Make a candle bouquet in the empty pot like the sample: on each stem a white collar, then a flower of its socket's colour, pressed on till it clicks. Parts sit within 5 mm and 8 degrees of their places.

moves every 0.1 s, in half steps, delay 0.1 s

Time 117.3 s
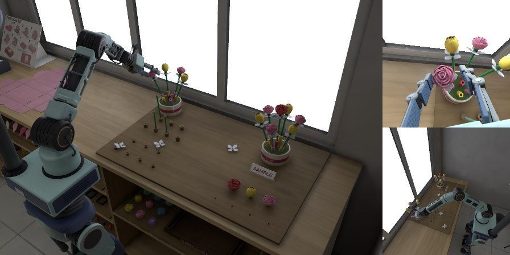C537 R442730678549570552587466463063e406637565

R479470481
R485466471
R499472459501502503500
R523486445505504504500
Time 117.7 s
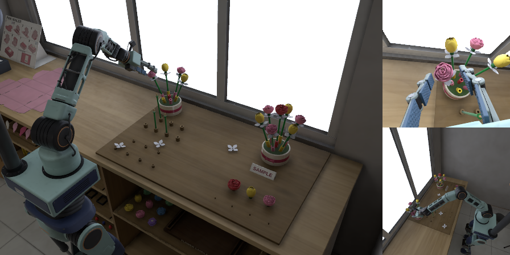C537 R439723673549569553587466463063e404629559

R550502431507504505500
R564512426506504507515
R573518425506506507500
R576522424506508507500
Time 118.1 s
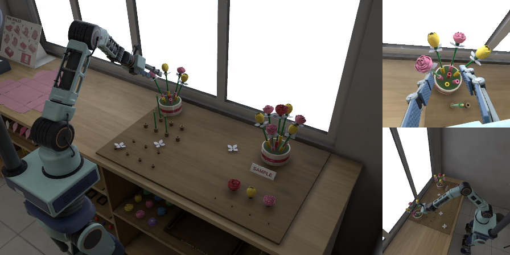C537 R450724658548569554587472459068e407622550

R575524426506508507500
R577526427506506507500
R579528427503508508500e555502463
R578528429502508507500
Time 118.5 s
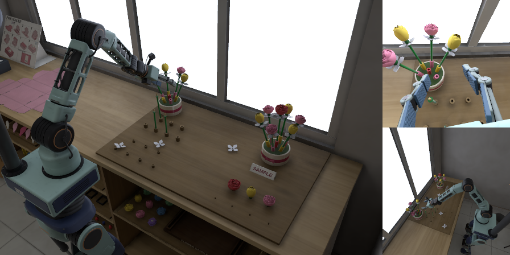C537 R470730640547569555585479452078e416620542

R579530432502508507500
R579532432501508509500
R579532432498510510500
R579532432498510512500
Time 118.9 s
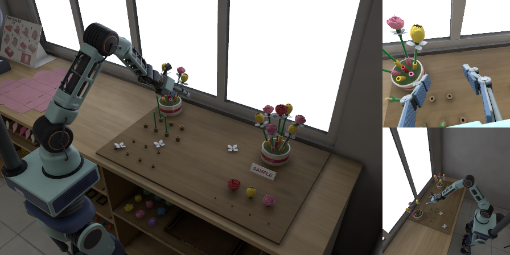C537 R485736627546571552584484447078e427623534

R577534433495508513500
R579536434493510512500
R577534437493510512500
R578536436492510514500
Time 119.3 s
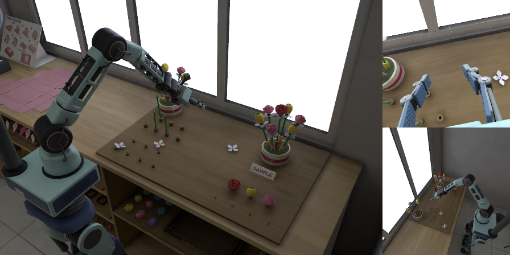C537 R502744612542578546581490442078e432627535

R579534438491510514500e503536548
R580536436490510515500e511550551
R578538440489510517500e523560541
R580544436487510517500
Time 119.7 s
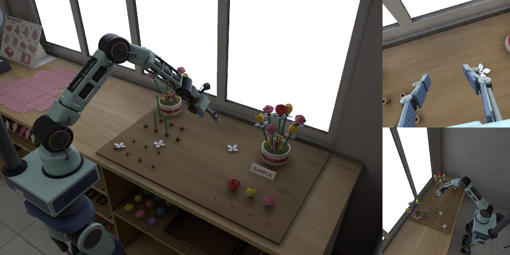C537 R520752598535586538577496437078e435638544

R578546440487510517500
R573550444487510517500
R561552457491508514500
R546548470495506509500
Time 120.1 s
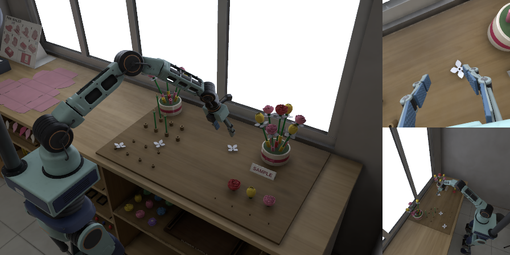C537 R536762585526593527573500431078e446657546

R527536487496504505500
R512520496
hold
R500502500
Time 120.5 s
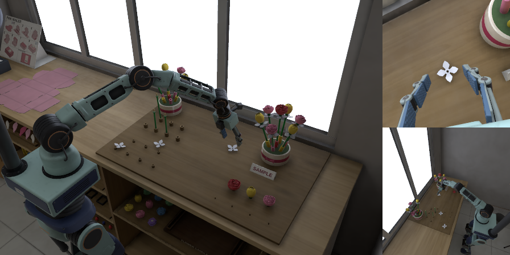C537 R542769582522595524571501430078e450664545

hold
hold
R501506503
R502516505
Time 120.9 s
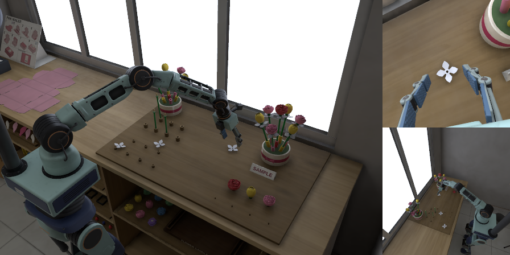C537 R542769582523594524571500430078e450664545

R504528506
R506536507
R506538507
R507534505501500498500
